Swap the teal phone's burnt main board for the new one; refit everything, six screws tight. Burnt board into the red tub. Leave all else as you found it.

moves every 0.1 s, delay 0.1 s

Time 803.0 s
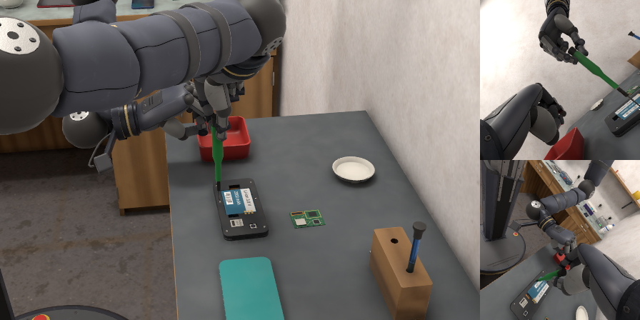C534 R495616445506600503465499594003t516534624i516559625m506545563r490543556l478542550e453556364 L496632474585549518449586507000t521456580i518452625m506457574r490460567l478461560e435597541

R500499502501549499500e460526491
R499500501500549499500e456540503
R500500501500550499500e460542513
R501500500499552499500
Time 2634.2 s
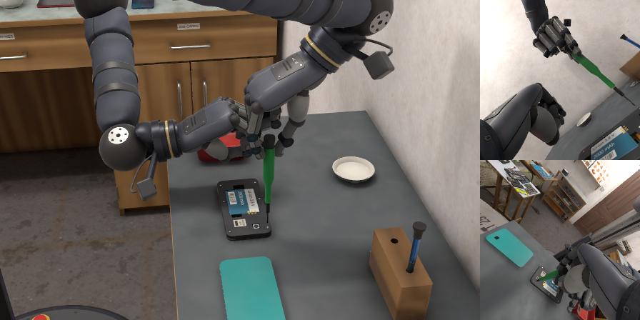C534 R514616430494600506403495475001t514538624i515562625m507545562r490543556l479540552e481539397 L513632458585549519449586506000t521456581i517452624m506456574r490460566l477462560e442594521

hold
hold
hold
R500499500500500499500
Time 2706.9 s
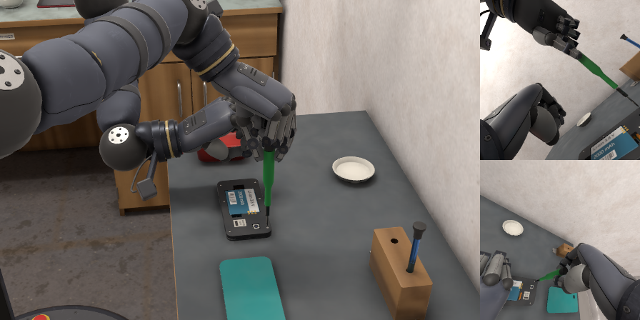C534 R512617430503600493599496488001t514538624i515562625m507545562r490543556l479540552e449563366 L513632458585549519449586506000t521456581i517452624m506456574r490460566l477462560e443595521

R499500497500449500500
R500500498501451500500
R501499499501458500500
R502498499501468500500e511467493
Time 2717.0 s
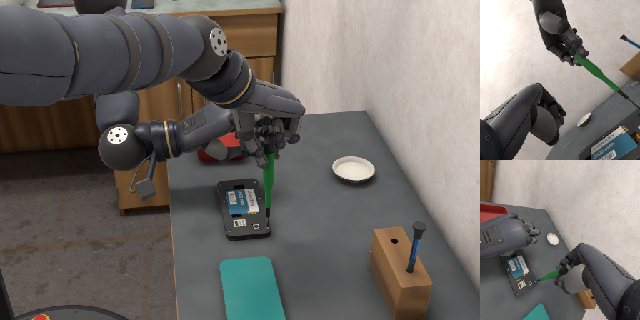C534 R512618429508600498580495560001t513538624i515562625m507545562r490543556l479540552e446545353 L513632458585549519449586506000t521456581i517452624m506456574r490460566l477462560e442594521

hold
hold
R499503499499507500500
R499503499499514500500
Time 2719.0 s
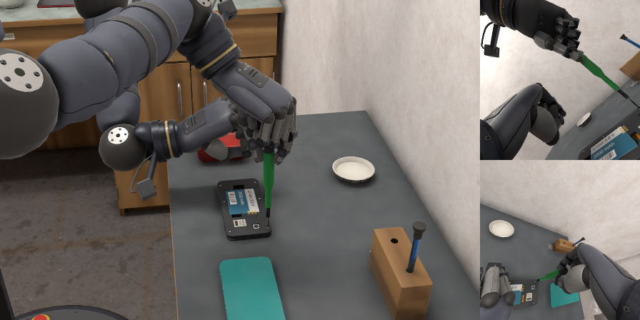C534 R512618430502600492593496464001t514538624i515562625m507545562r490543556l479540552e451565370 L513632458585549519449586506000t521456581i517452624m506456574r490460566l477462560e442594521

R500497499499488500500
R499499499499476500500
R499500498500462500500e486475469
R499500497501451500500
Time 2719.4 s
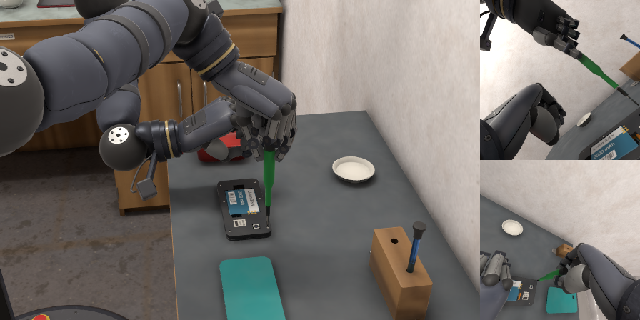C534 R512617430504600492599496488001t514538624i515562625m507545562r490543556l479540552e449562366 L513632458585549519449586506000t521456581i517452624m506456574r490460566l477462560e442594521

R499500497501448500500
R499500498501450500500
R501499499501458500500e505466487
R502499499501469500500e512467494
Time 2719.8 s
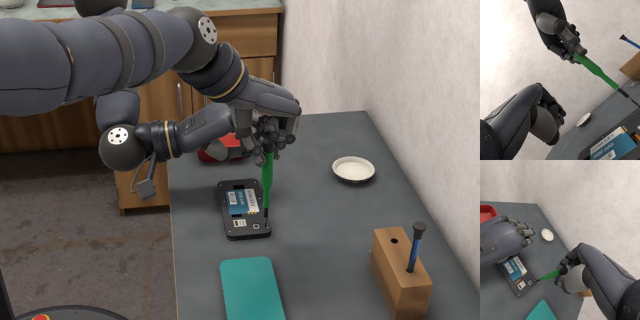C534 R512617429508600497578496563001t514538624i515562625m507545562r490543556l479540552e445545352 L513632458585549519449586506000t521456581i517452624m506456574r490460566l477462560e442594521

R501499499501475500500
R501499499501477500500
R501500499500477500500
R501500499500476500500
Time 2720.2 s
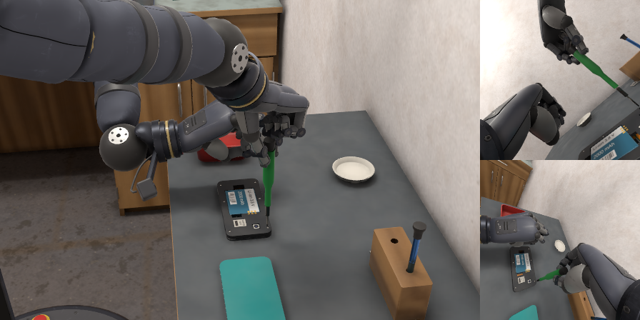C534 R512617428508600500555495584001t514538624i515562625m507545562r490543556l479540552e449536352 L513632458585549519449586506000t521456581i517452624m506456574r490460566l477462560e442594521

R501500499500476500500e510495506
R500500500500476500500
R500499501500476500500
R500499501500473501500
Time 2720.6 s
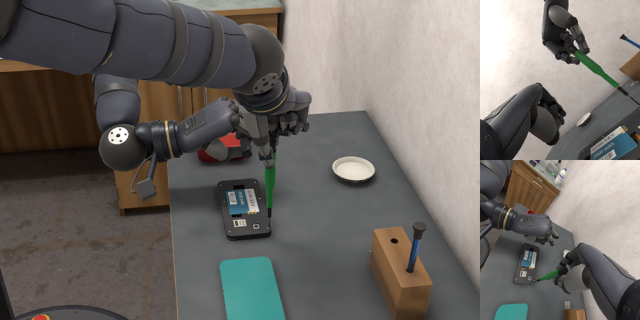C534 R513617428508600503523496597001t514538624i515562625m507545562r490543556l479540552e454534354 L513632458585549519449586506000t521456581i517452624m506456574r490460566l477462560e442594521

R501500500500461500500
R502500500500449500500e528511531
R503500501501444500500
R504499502500444500500e537503547
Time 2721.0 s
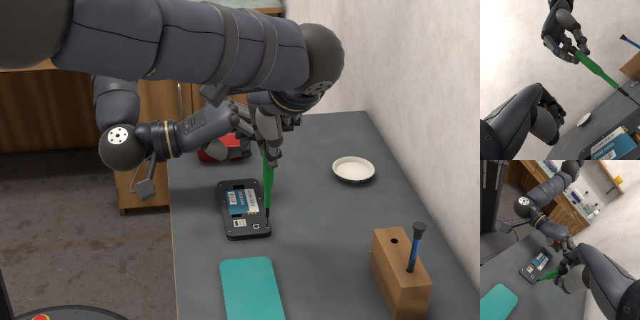C534 R513617428505600507462495592001t514538624i515562625m507545562r490543556l479540552e461540362 L513632458585549519449586506000t521456581i517452624m506456574r490460566l477462560e442594521

R502501502499444500500e536500551
R501499502499443500500
R501499501499443500500
R501500501499446500500e520494545
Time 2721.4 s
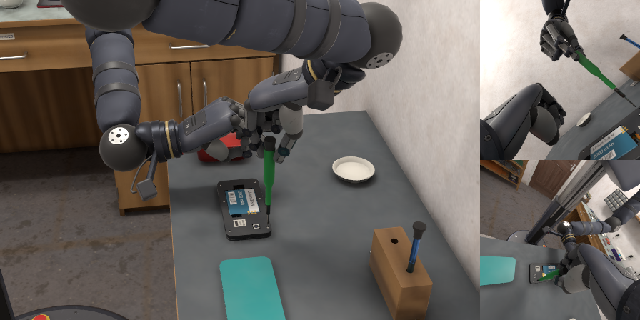C534 R513617429498600510406495534001t514538624i515562625m507545562r490543556l479540552e475541382 L513632458585549519449586506000t521456581i517452624m506456574r490460566l477462560e442594521

R501500501498456499500
R501500500498468499500
R501501499499483500500
R500501499
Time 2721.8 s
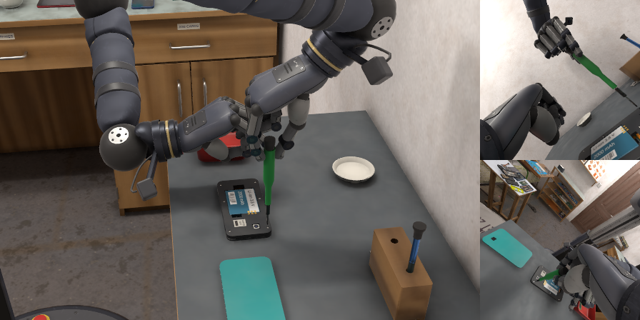C534 R514617430493600506403495477001t514538624i515562625m507545562r490543556l479540552e481539396 L513632458585549519449586506000t521456581i517452624m506456574r490460566l477462560e442594521

hold
R500501500
hold
hold
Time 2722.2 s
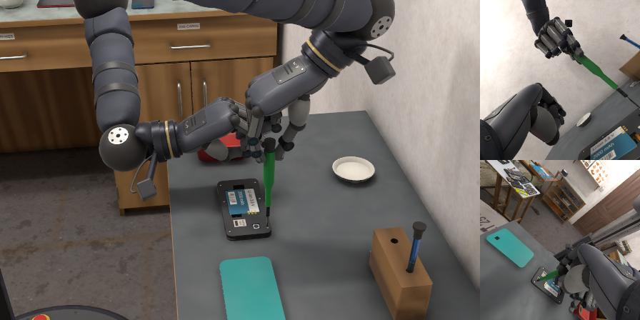C534 R514617429493600506403495476001t514538624i515562625m507545562r490543556l479540552e482539397 L513632458585549519449586506000t521456581i517452624m506456574r490460566l477462560e442594521

hold
R500500500
R500501500
hold
hold
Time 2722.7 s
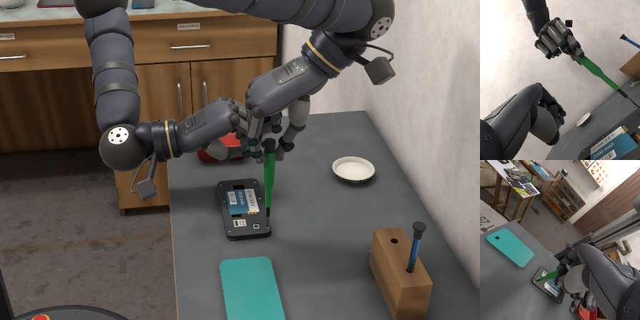C534 R514618429493600506403495476001t514538624i515562625m507545562r490543556l479540552e482539398 L513632458585549519449586506000t521456581i517452624m506456574r490460566l477462560e442594521

hold
R500500500
hold
hold
R500501500
R500502500
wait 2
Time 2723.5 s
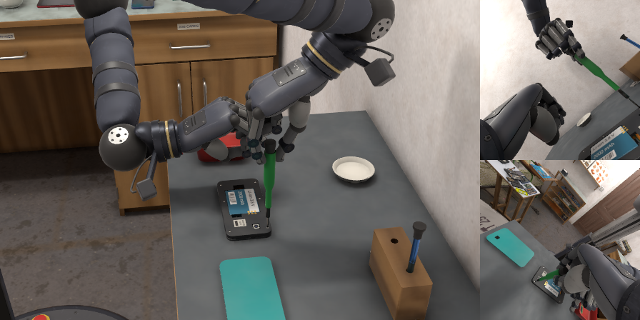C534 R514618429493600506403495476001t514538624i515562625m507545562r490543556l479540552e482540398 L513632458585549519449586506000t521456581i517452624m506456574r490460566l477462560e442594521

R500500500
R500498500
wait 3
R500501500
R500502500
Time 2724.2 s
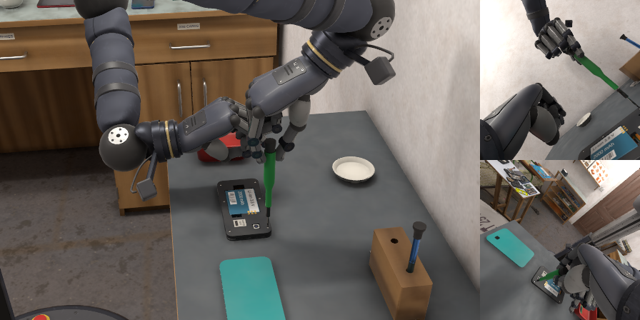C534 R514617429493600506403495476001t514538624i515562625m507545562r490543556l479540552e482539398 L513632458585549519449586506000t521456581i517452624m506456574r490460566l477462560e442594521

hold
R500501500
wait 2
R500499500
R500498500
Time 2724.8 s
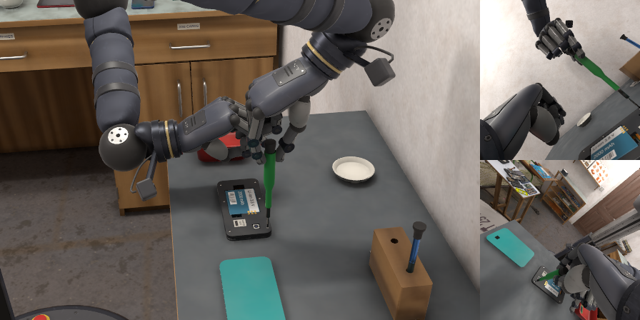C534 R514618429493600506403495476001t514538624i515562625m507545562r490543556l479540552e482540398 L513632458585549519449586506000t521456581i517452624m506456574r490460566l477462560e442594521

hold
hold
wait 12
R499501500
hold
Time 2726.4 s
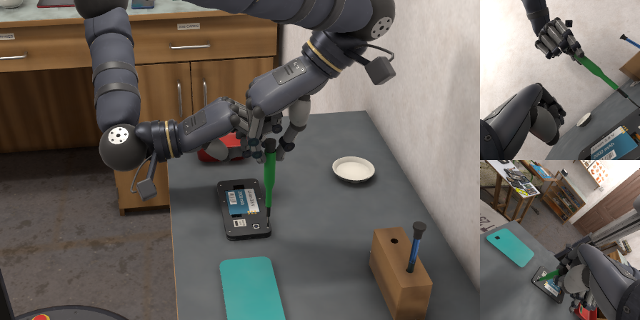C534 R514618429493600506403495476001t514538624i515562625m507545562r490543556l479540552e482540398 L513632458585549519449586506000t521456581i517452624m506456574r490460566l477462560e442594521

R500500500
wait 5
R500501500
hold
R499501501
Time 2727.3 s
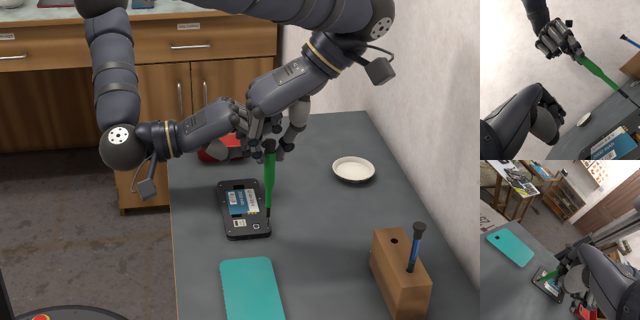C534 R514618429493600506403495476001t514538624i515562625m507545562r490543556l479540552e482540398 L513632458585549519449586506000t521456581i517452624m506456574r490460566l477462560e442594521

hold
R500501500
hold
hold
R500499500
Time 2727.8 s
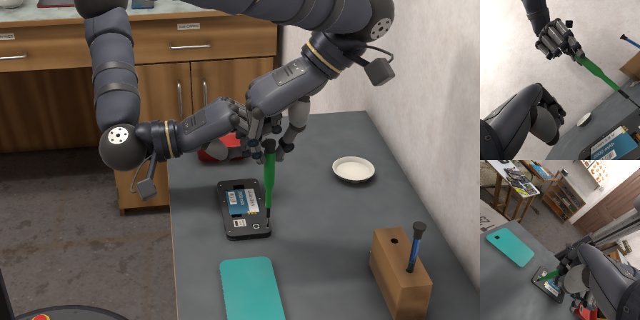C534 R514618429493600506403495476001t514538624i515562625m507545562r490543556l479540552e482540398 L513632458585549519449586506000t521456581i517452624m506456574r490460566l477462560e442594521

R500498500
hold
R499499501
hold
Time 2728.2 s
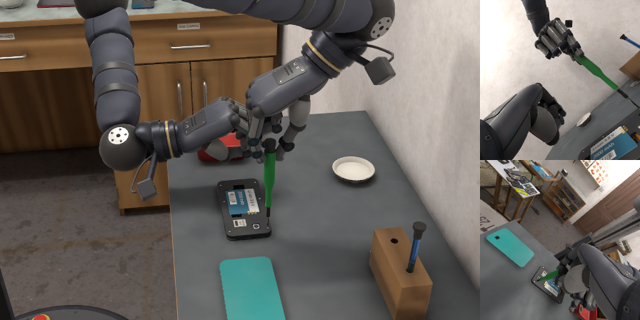C534 R514617429493600506403495476001t514538624i515562625m507545562r490543556l479540552e482540398 L513632458585549519449586506000t521456581i517452624m506456574r490460566l477462560e442594521

hold
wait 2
R501500499
hold
hold
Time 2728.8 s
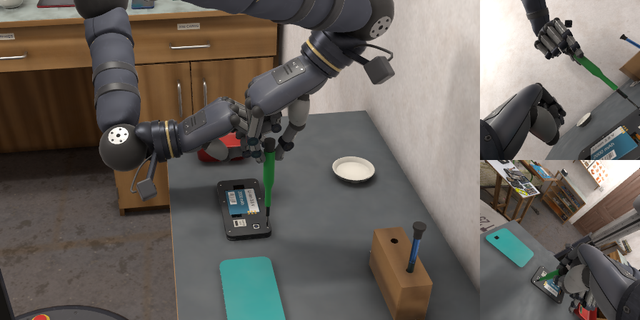C534 R514617429493600506403495476001t514538624i515562625m507545562r490543556l479540552e482540397 L513632458585549519449586506000t521456581i517452624m506456574r490460566l477462560e442594521

hold
R499502500
R499503500
R500502500
hold
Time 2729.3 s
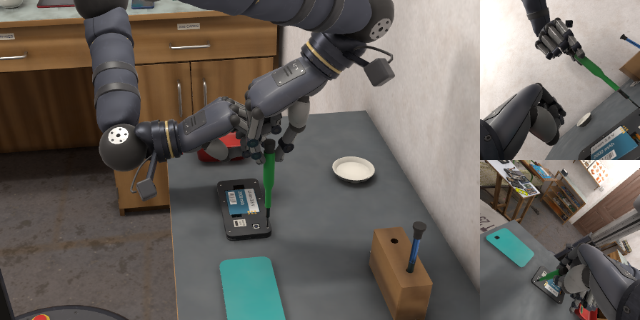C534 R514618429493600506403495476001t514538624i515562625m507545562r490543556l479540552e482540398 L513632458585549519449586506000t521456581i517452624m506456574r490460566l477462560e442594521

hold
R500502500
R500503500
hold
R499503500500501500500
R499503499500506500500
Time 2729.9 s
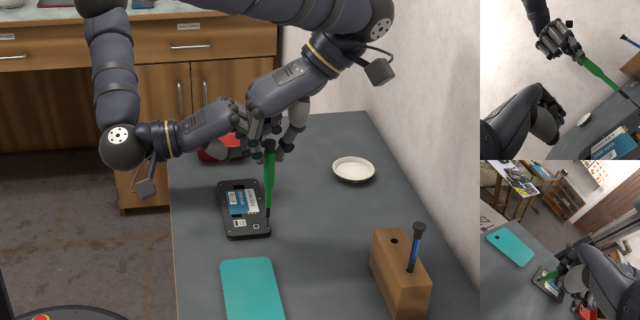C534 R514618429493600506403495477001t514538624i515562625m507545562r490543556l479540552e482540398 L513632458585549519449586506000t521456581i517452624m506456574r490460566l477462560e442594521

R499503498500513500500
R500503498500521500500e495502488
R499503498500527500500
R499503498500530500500
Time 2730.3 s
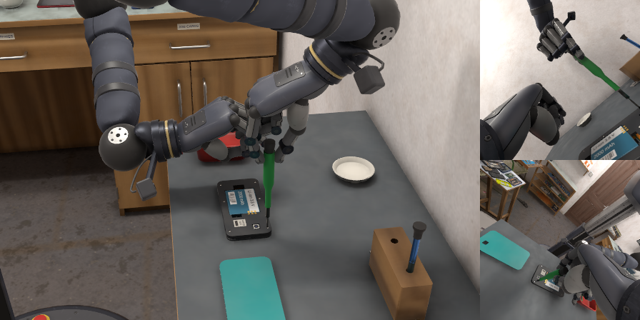C534 R514618429495600507400495504001t513538624i515562625m507545562r490543556l479540552e480541393 L513632458585549519449586506000t521456581i517452624m506456574r490460566l477462560e442594521

R499503498500531500500e490503476
R499503498500531500500
R499503499500530500500
R499503499501524500500
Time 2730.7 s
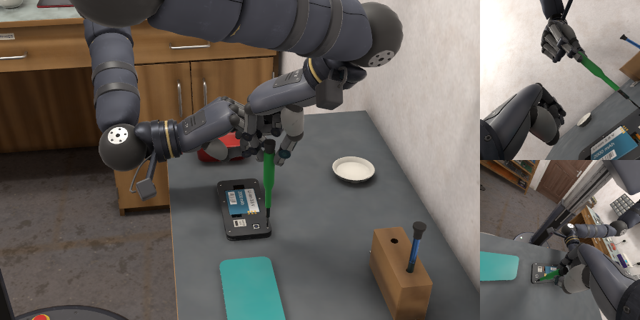C534 R514618429499600508409495542001t513538624i515562625m507545562r490543556l479540552e476541385 L513632458585549519449586506000t521456581i517452624m506456574r490460566l477462560e442594521

R499503499501518500500
R499503499500510500500
hold
hold
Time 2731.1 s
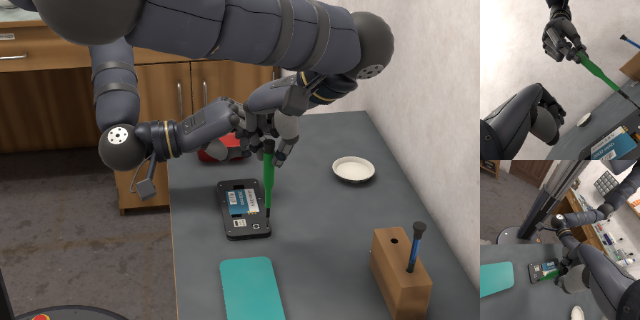C534 R513618428501600509420495560001t513538624i515562625m507545562r490543556l479540552e472542378 L513632458585549519449586506000t521456581i517452624m506456574r490460566l477462560e442594521

R500503500500506500500e498498495
R499503499500514500500
R498503498500522500500
R498503498500527500500
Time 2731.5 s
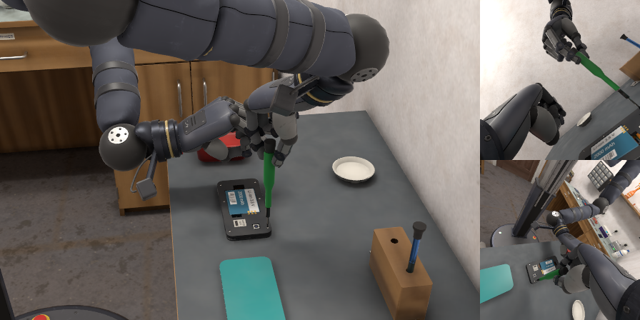C534 R513618429502600508429495570001t513538624i515562625m507545562r490543556l479540552e471542375 L513632458585549519449586506000t521456581i517452624m506456574r490460566l477462560e442594521

R498503499500530501500
R498503499500530501500e481497476
R499503500500530500500
R499503500500530500500
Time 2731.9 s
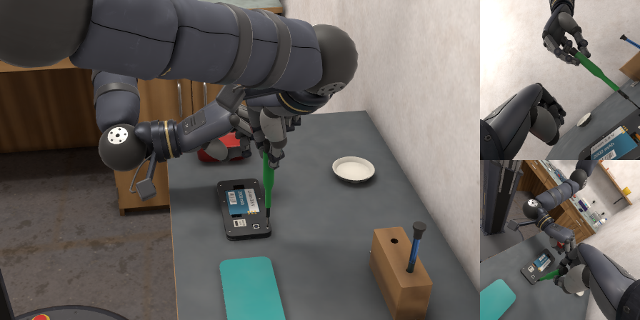C534 R513618428505600507465495593001t513538624i515562625m507545562r490543556l479540552e463541366 L513632458585549519449586506000t521456581i517452624m506456574r490460566l477462560e442594521

R498503499500525500500
R498503499500518500500
R499503500500510500500
hold
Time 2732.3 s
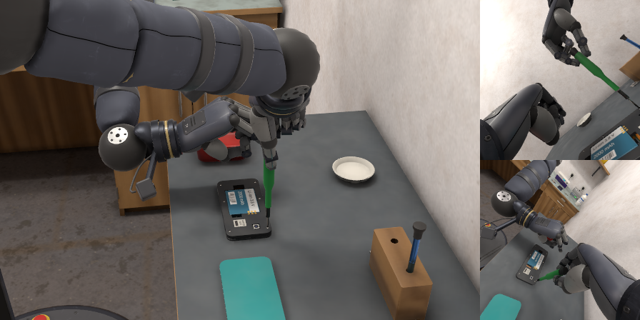C534 R513618428507600505497495600001t513538624i515562625m507545562r490543556l479540552e456540358 L513632458585549519449586506000t521456581i517452624m506456574r490460566l477462560e442594521

hold
hold
R499503499500506500500e498497497
R498503499500513500500
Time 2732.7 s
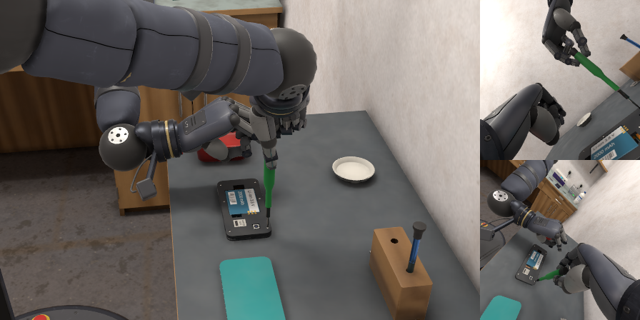C534 R513618429507600505501495600001t513538624i515562625m507545562r490543556l479540552e456539358 L513632458585549519449586506000t521456581i517452624m506456574r490460566l477462560e442594521

R498503499500521500500
R498504499500527501500
R498504500500526501500e499484495
R498504500500523500500e501485497
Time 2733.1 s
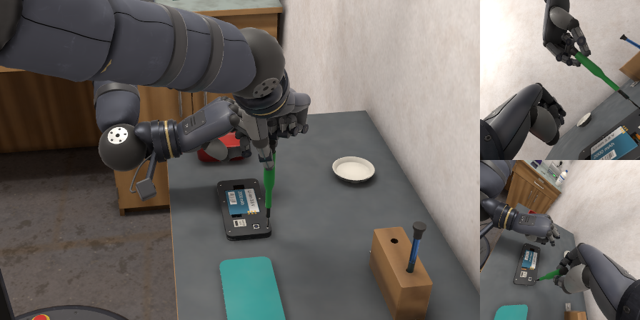C534 R512618428508600502530495595001t513538624i515562625m507545562r490543556l479540552e453536355 L513632458585549519449586506000t521456581i517452624m506456574r490460566l477462560e442594521

R498504501500522500500e495499496
R498504501500523501500e486518494
R499504500500524501500e483526495
R499503499500522500500e485525498
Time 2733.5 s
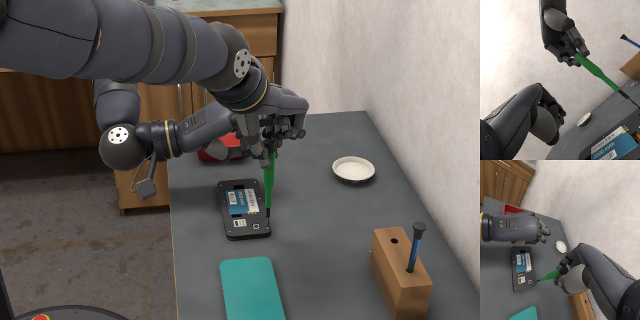C534 R512618429508600500563495578001t513538624i515562625m507545562r490543556l479540552e449538353 L513632458585549519449586506000t521456581i517452624m506456574r490460566l477462560e442594521

R499503499500518500500
R500503499500512500500
R501503499499506500500
hold
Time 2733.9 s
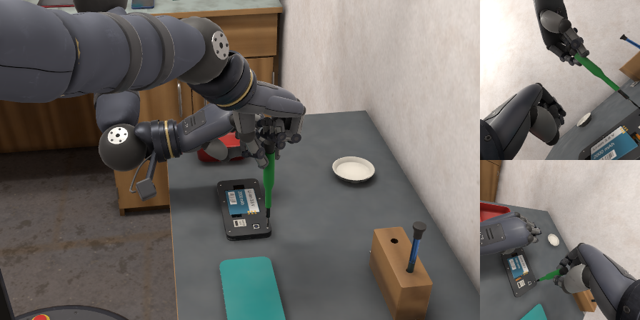C534 R512618429509600498575494566001t513538624i515562625m507545562r490543556l479540552e446543352 L513632458585549519449586506000t521456581i517452624m506456574r490460566l477462560e442594521

R499503500
hold
R499504500500504501500
R499504500500510501500
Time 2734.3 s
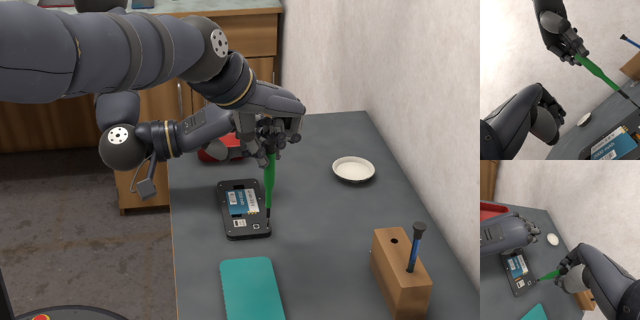C534 R512618429509600498577495564001t513538624i515562625m507545562r490543556l479540552e446544353 L513632458585549519449586506000t521456581i517452624m506456574r490460566l477462560e442594521

R499503500500518501500
R499503500500525500500
R499503501500530500500
R500503501500531500500e505522515
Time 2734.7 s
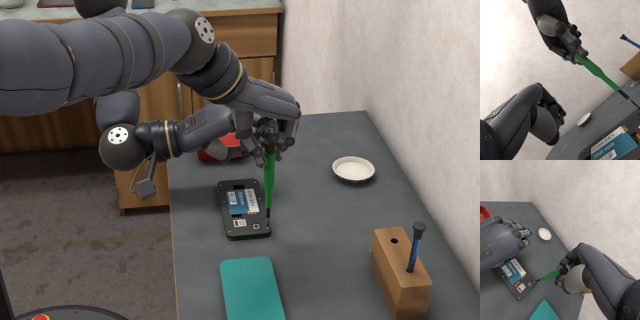C534 R512618429508600496591495540001t513538624i515562625m507545562r490543556l479540552e445549354 L513632458585549519449586506000t521456581i517452624m506456574r490460566l477462560e442594521

R500504501499531500500
R500503501499531501500
R500503501500527501500
R500503500500521500500
